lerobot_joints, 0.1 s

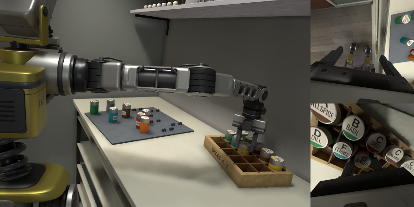R joints 75 112 -94 53 -75 79 -19, 84 -763 73, 0 0 -100, -67 -74 0, 42. L joints 117 20 -91 93 -64 97 -106, 402 38 272, 0 0 -100, 0 -100 0, 110. Torso joints 393. Base. Camera -685 -275 444, 95 -16 -27, -14 -99 10
{"right_j1.pos": 74.9, "right_j2.pos": 111.7, "right_j3.pos": -93.8, "right_j4.pos": 52.6, "right_j5.pos": -74.6, "right_j6.pos": 79.4, "right_j7.pos": -18.5, "right_grip.pos": 38, "left_j1.pos": 117.0, "left_j2.pos": 20.1, "left_j3.pos": -91.0, "left_j4.pos": 92.6, "left_j5.pos": -64.2, "left_j6.pos": 97.0, "left_j7.pos": -106.1, "left_grip.pos": 100, "t1.pos": 393.3, "forward.pos": 0.0, "left.pos": 0.0, "turn_left.pos": 0.0}

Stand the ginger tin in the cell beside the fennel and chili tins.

{"right_j1.pos": 75.0, "right_j2.pos": 111.7, "right_j3.pos": -94.0, "right_j4.pos": 52.7, "right_j5.pos": -74.6, "right_j6.pos": 79.2, "right_j7.pos": -18.5, "right_grip.pos": 51, "left_j1.pos": 117.0, "left_j2.pos": 20.1, "left_j3.pos": -91.0, "left_j4.pos": 92.5, "left_j5.pos": -64.2, "left_j6.pos": 97.0, "left_j7.pos": -106.2, "left_grip.pos": 100, "t1.pos": 393.2, "forward.pos": 0.0, "left.pos": 0.0, "turn_left.pos": 0.0}
